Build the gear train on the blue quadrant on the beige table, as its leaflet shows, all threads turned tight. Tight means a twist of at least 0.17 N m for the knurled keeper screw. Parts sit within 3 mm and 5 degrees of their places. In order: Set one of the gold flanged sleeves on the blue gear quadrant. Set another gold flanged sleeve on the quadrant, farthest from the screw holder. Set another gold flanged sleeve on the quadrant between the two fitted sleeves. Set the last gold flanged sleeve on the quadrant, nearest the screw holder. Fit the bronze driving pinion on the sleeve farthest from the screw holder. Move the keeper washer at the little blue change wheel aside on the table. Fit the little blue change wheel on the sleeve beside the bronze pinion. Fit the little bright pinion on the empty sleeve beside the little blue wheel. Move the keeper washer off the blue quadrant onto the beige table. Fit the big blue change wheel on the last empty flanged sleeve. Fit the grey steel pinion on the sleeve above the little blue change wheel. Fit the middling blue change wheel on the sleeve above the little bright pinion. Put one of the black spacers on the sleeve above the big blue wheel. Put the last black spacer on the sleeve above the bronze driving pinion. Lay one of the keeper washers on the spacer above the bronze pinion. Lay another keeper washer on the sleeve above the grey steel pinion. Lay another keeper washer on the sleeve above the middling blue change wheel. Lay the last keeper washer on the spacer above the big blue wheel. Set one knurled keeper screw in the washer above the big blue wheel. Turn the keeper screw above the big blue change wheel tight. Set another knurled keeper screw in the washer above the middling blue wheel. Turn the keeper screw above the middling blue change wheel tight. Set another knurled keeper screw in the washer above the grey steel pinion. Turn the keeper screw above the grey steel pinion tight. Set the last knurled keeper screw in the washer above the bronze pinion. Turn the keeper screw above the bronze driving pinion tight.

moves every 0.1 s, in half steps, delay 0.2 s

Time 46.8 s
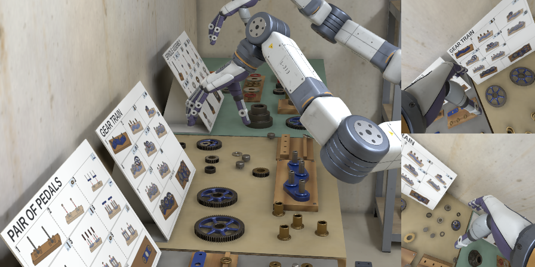C520 R519603707500600500401500513096t515488623i521606624m504606625r487607622l472604602e594601750 L506624593500600500599500487096t515512623i521394624m504394625r487393622l472396602e566618527

hold
R500496500 L500496500
R500486500e500486500 L500486500e500486500
R500472500e500472500 L500472500e500472500
R500456500e500458500 L500458500e500458500
R502446499e499450498 L502446499e499452503
R500442500e499446496 L500442500e499446503
R500448500e499450498 L500448500e501450502
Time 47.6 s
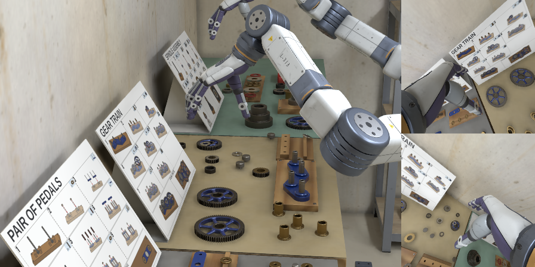C520 R518599707500600500401500513096t515488623i521606624m504606625r487607622l472604602e594596750 L506619593500600500599500487096t515512623i521394624m504394625r487393622l472396602e566613528

R500456500e500456500 L500456500e500454500
R500456500e500456500 L500456500e500456500
R500456500e500456500 L500454500e500456500
R500456500e500456500 L500456500e500456500
R500458500e501456502 L500456500e500456500
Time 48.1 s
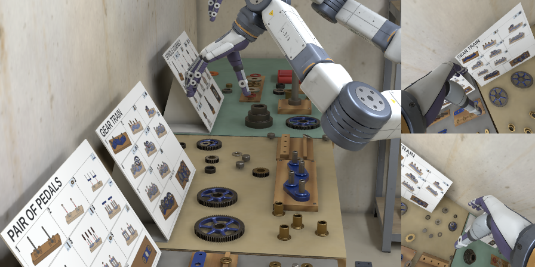C520 R518586707500600500401500513096t515488623i521606624m504606625r487607622l472604602e594584750 L506606593500600500599500487096t515512623i521394624m504394625r487393622l472396602e566601528

R500456500e501454502 L500456500e500454500
R500454500e501454502 L500454500e500454500
R500452500e500454500 L500454500e500452500
R500456500e501454502 L500456500e502454499
R500468500e502460506 L500466500e502460495
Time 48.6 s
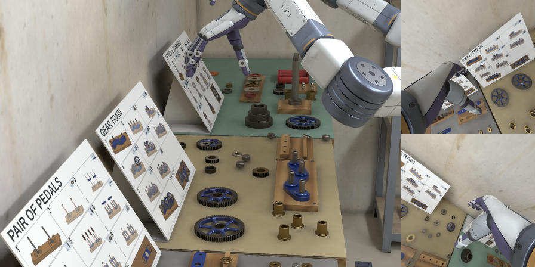C520 R519575707500600500401500513096t515488623i521606624m504606625r487607622l472604602e594573750 L506595593500600500599500487096t515512623i521394624m504394625r487393622l472396602e566590528

R501482502 L500482500e501476497
hold
R498500501
R497498499
hold
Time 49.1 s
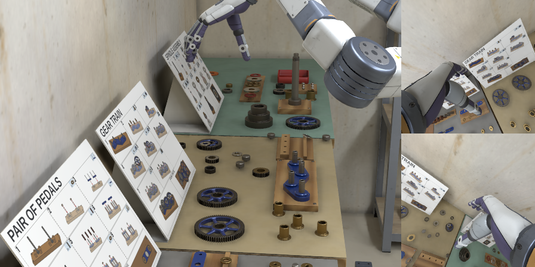C520 R519568707500600500401500513096t515488623i521606624m504606625r487607622l472604602e594565750 L506588593500600500599500487096t515512623i521394624m504394625r487393622l472396602e566582527

hold
B500501500
B500507500
B500514500
B500516500
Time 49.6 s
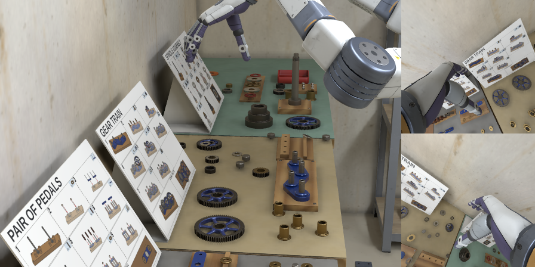C520 R519568707500600500401500513096t515488623i521606624m504606625r487607622l472604602e594565750 L506588593500600500599500487096t515512623i521394624m504394625r487393622l472396602e566583527

hold
hold
hold
hold
hold
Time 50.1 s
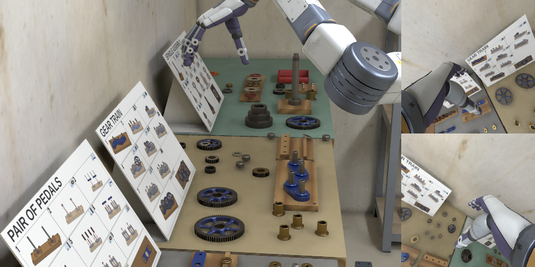C520 R518568700500600501401500513096t515488623i521606624m504606625r487607622l472604602e593565745 L505589586500600501599500487096t515512623i521394624m504394625r487393622l472396602e565583522

hold
hold
hold
hold
hold
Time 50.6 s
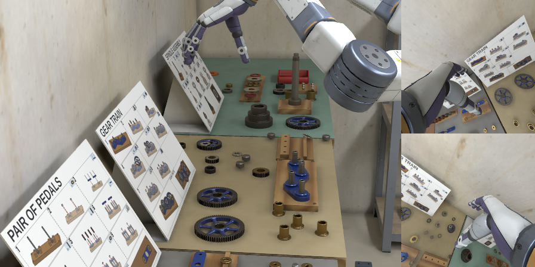C520 R518568701500600500401500513096t515488623i521606624m504606625r487607622l472604602e594565745 L505588588500600500599500487096t515512623i521394624m504394625r487393622l472396602e565582523

R500500500
Ri501500500r500487501l500497502
Ri502500500m501500500r500460494l502476507
Ri502500500m502500500r502440468l506444494
Rm502500500r503451451l507441464
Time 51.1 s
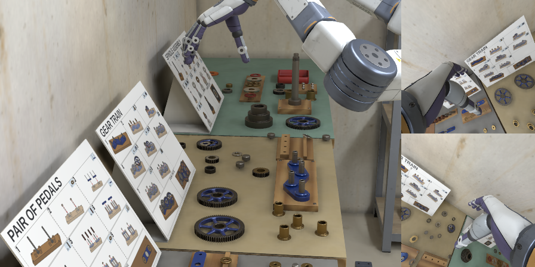C520 R518568702500600500401500513096t515488623i521606624m504606625r488603622l472604603e594565745 L506588588500600500599500487096t515512623i521394624m504394625r487393622l472396602e565582523

Rr502478455l504465454
Rr501496477l501493469
Rl500501487
Rt500502501i500497501m500498500r500501497l501501495
Rt500512501i500485501m500488500 L508500493
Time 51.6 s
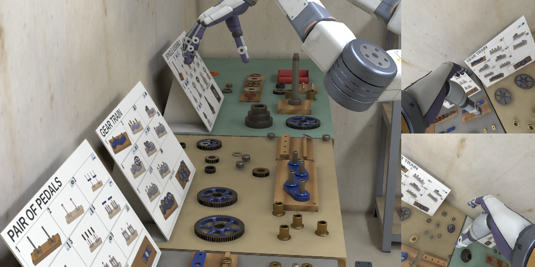C520 R518568702500600500401500513096t515488623i523606624m506606625r490540569l478538565e594565745 L506588588500600500599500487096t515512623i521394624m504394625r487393622l472396602e565582523

Rt500511501m500488500r500500499 L517500483
Rt500513500i501489500m500488500 L538500464
Rt500512500i501490500m500488500 L557500447
Rt500513500i500489500m500488500 L571500433
Rt500514500i500490500m500488500 L579498426
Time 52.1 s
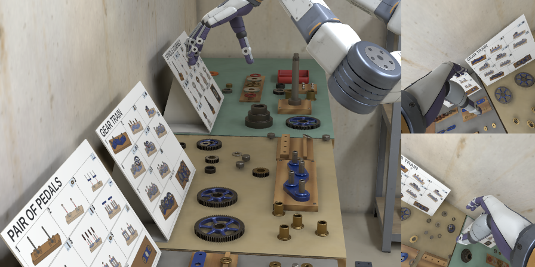C520 R518568702500600500401500513076t515501624i523590626m506593625r490540566l479539560e594565745 L509588585500600500599500487096t515512623i521394624m504394625r487393622l472396602e568583519

Rt500512500i500488500m500488500 L579500426
Rt500510500i500495500m500489500 L578500428
Rt500502500i500495500m500495500 L567500439
Rt500502500m500497500 L557500447
Rt500503499i500496499m500498499l500500499 L541500461
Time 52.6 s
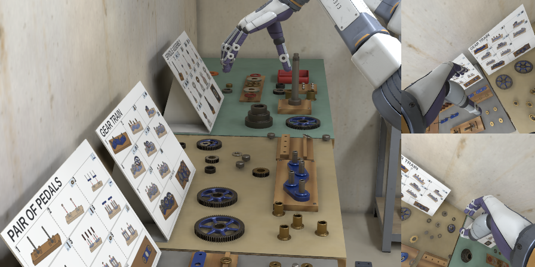C520 R518568702500600500401500513038t515520624i524573626m506574625r490540566l479539560e594565745 L527588568499600500599501487096t515512623i521394624m504394625r487393622l472396602e585587504

Rt499500500i500499500m500499500 L527500475
Rt500504499i500497499m500498499 L513500489
Rt500500501i500501500m500500501
Ri500501500
Rt500499500m500501500
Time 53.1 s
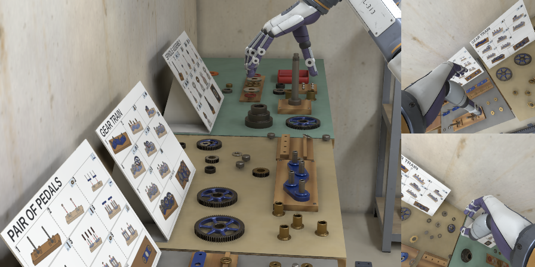C520 R518568702500600500401500513032t515523624i524570625m506570625r490540566l479539559e594565745 L536588559500600500599500487096t515512623i521394624m504394625r487393622l472396602e596588498

Rl500500501
hold
R498504494498500501500
R494510485496498500500
R491520469490498497500
R488530456485496495500e488506492
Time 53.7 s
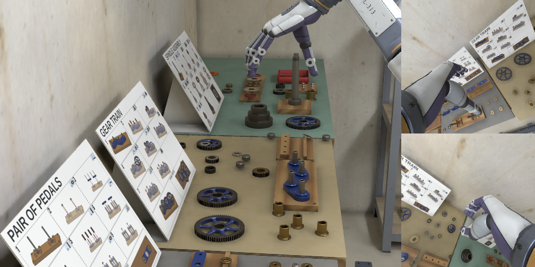C520 R518568701500600499401500513033t515523624i524571625m506571625r490540566l479539560e593565745 L537588559500600500599500487096t515512623i521394624m504394625r487393622l472396602e596588498

R484540440478496493500e486508490
R482550423471496492500e483512489
R484558406465496487500e475520484
R488566393460496485500e472524483
R492572381454498479500e469528480
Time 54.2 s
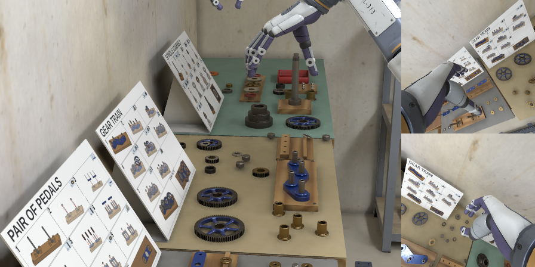C520 R514577687505598483401507509033t515523624i524571625m506571625r490540566l479539560e590567743 L537588559500600500599500487096t515512623i521394624m504394625r487393622l472396602e595588498

R498574370450502474500e468534478
R508576360442506466500e463536471
R516574355440510459500e465538470
R520572349434516450500e468544471
R525564350431522442500e467548468
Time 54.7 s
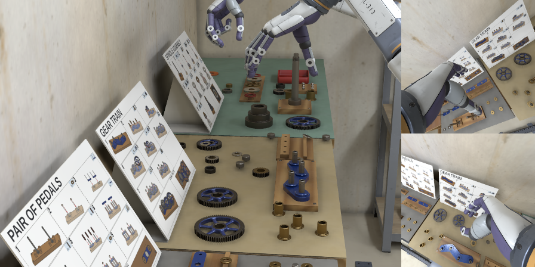C520 R514594654524580445405531503033t515523624i524571625m506571625r490540566l479539560e582574738 L536588559500600500599500487096t515512623i521394624m504394625r487393622l472396602e596588498

R527552355431526436500e468550465
R525542362433532429500e469552463
R519532369433538423500e469550458
R510520383435542418500e474548460
R498510398438546414500e480540463
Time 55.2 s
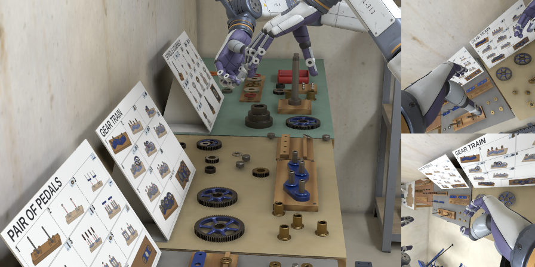C520 R520605617534520408432573490033t515523624i524571625m506571625r490540566l479539560e574585729 L536588559500600500599500487096t515512623i521394624m504394625r487393622l472396602e595588498

R487502413439548412500e481536460 Le504496499
R478496429442550413500e483528461 Le504496499
R470492443442550413500e483520460
R465490458442550413500
R459490471441552411500
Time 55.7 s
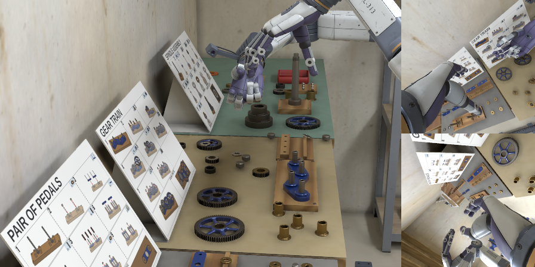C520 R516604595487460409485591462033t515523624i524571625m506571625r490540566l479539560e569595720 L536588559500600500599500487096t515512623i521394624m504394625r487393622l472396602e596588497

R459496481438552410500e487506460
R460506489435552407500e487506454
R466518494433550406500e486506452
R473534495429550403500e487508449 Le500500500
R482546496430550404500e489506449
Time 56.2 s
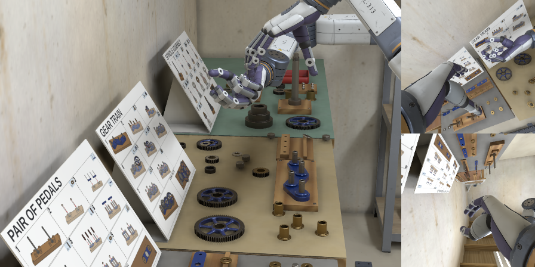C520 R503603591420460455519554418033t515523624i524571625m506571625r490540566l479539560e565598710 L536588559500600500599500487096t515512623i521394624m504394625r487393622l472396602e596588497

R490550495429550407500e491504448
R504564492430550411500e493512447
R515564490432550415500e495512446
R525564486436550421500e497516448
R533564485438552425500e499514445
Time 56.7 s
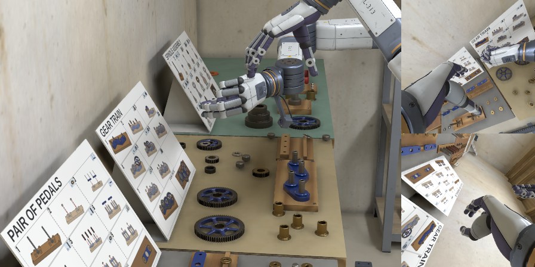C520 R500618591402522502496488401033t515523624i524571625m506571625r490540566l479539560e562600697 L536588559500600500599500487096t515512623i521394624m504394625r487393622l472396602e596588498

R541562485442554432500e500510449
R548558486446556437500e502512448
R553552487455554442500e503512452
R555548486459552447500e504508454
R557544487463552452500e505506456
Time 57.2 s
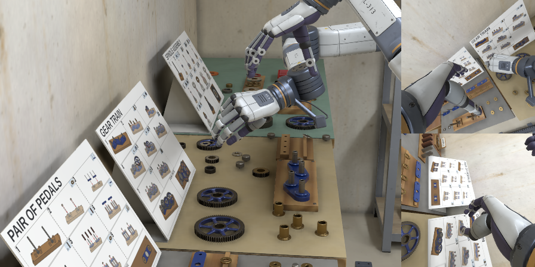C520 R511636588437576513440462430033t515523624i524571625m506571625r490540566l479539560e562603684 L536588559500600500599500487096t515512623i521394624m504394625r487393622l472396602e596588497

R558538489469552456500e506508459
R559532491474548460500e506506459
R557528493478546465500e506506466
R554524495482542470500e506504466
R548518497486538475500e507508472
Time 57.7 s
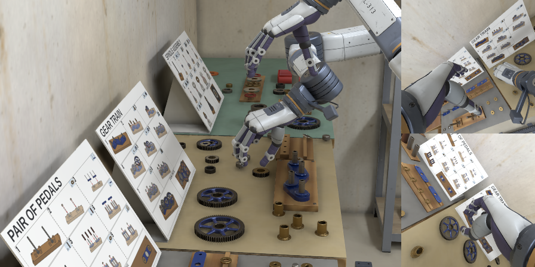C520 R526646585475597507406478473033t515523624i524571625m506571625r490540566l479539560e563605674 L536588559500600500599500487096t515512623i521394624m504394625r487393622l472396602e596588497

R542514497490534480500e506504476
R538512499494530483500e506504476
R533508498495524487500e505502479
R527506498498520488500e504502483
R519504499498514490500e504504488
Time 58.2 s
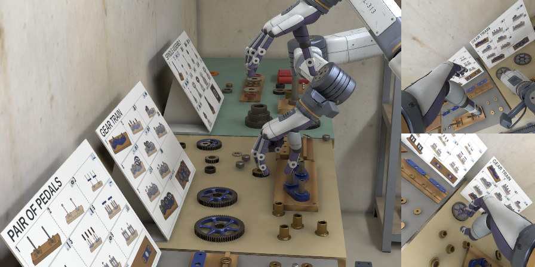C520 R538650584494600501400494504033t515523624i524571625m506571625r490540566l479539560e564606667 L536588559500600500599500487096t515512623i521394624m504394625r487393622l472396602e596588497

R513502500498510494500e503502490
Re501502497
R503502501500502500500
hold
hold
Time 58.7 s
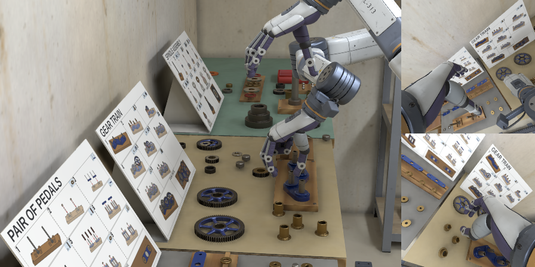C520 R542651584500600500401500513033t515523624i524571625m506571625r490540566l479539560e565607664 L536588559500600500599500487096t515512623i521394624m504394625r487393622l472396602e596588497

hold
R500514500
R499532498
R499564498
R499584498
R500590500e513558501
R501574502e514554503
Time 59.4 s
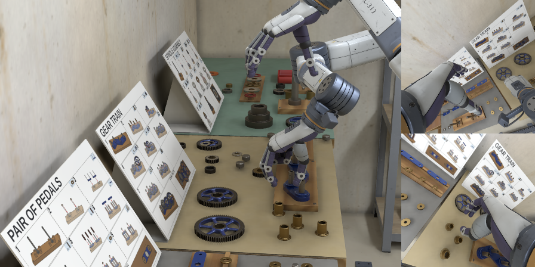C520 R542660584500600500401500513033t515523624i524571625m506571625r490540566l479539560e566610664 L536588559500600500599500487096t515512623i521394624m504394625r487393622l472396602e596588497

R501552502500498500500e513548501
R500530500e511534502
R500514500e509526501
R500508500e508520499
hold
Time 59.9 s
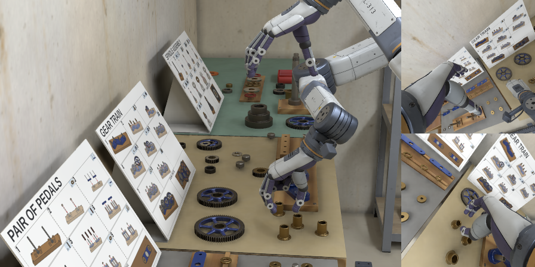C520 R542674584500600500401500513033t515523624i524571625m506571625r490540566l479539560e569622664 L536588559500600500599500487096t515512623i521394624m504394625r487393622l472396602e596588497

hold
hold
R502514499
R501530497
R501544497e514532497
R501544497e520542497
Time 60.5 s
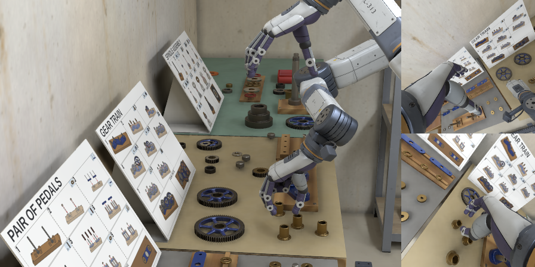C520 R542675584500600500401500513033t515523624i524571625m506571625r490540566l479539560e570625665 L536588559500600500599500487096t515512623i521394624m504394625r487393622l472396602e596588497

R502538499
R501526502
R501514502
R500506500
hold
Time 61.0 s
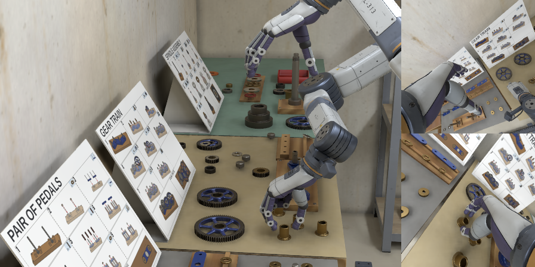C520 R542684584500600500401500513033t515523624i524571625m506571625r490540566l479539560e574632664 L536588559500600500599500487096t515512623i521394624m504394625r487393622l472396602e596588497

hold
hold
Rt500511500i500489500m500489500
hold
Rt500511500i500489500m500489500
Rt500498500m501500500
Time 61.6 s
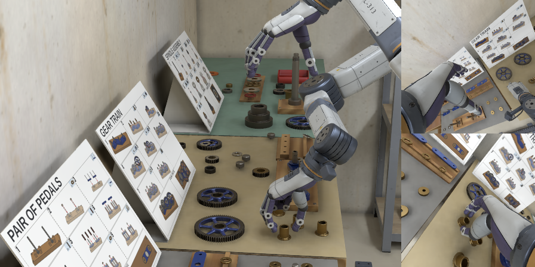C520 R542685584500600500401500513028t515525624i524568626m506568625r490540566l479539560e574633664 L536588559500600500599500487096t515512623i521394624m504394625r487393622l472396602e596588497

Rt501506498i499497499m500497498r500500499l500500499
Rt502515494i498495497m500494496r500500497l500500497
Rt502516495l501500497
Ri499493498m499493498r500500497l501501497
R500490500r500500497l501501497
